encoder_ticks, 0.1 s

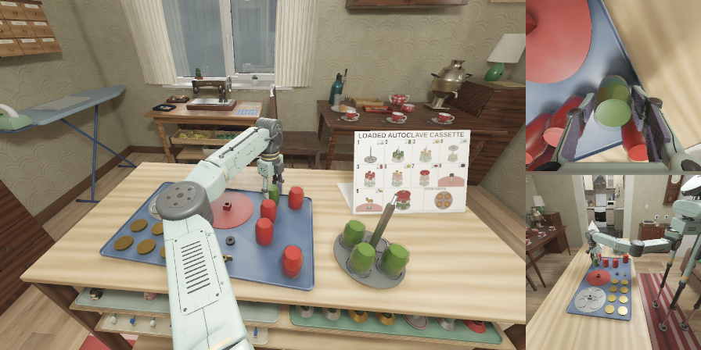R joints -36 94 84 65 -97 -97 95, 853 16 59, -5 -7 -100, 81 -58 0, 56. Torso joints 612. Base. Camera 244 6 559, 82 6 -57, 7 -100 0
1641,3121,3009,2793,948,942,3129,56,612,0,0,2048

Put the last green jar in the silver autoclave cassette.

1642,3127,3004,2790,945,935,3129,47,612,0,0,2048
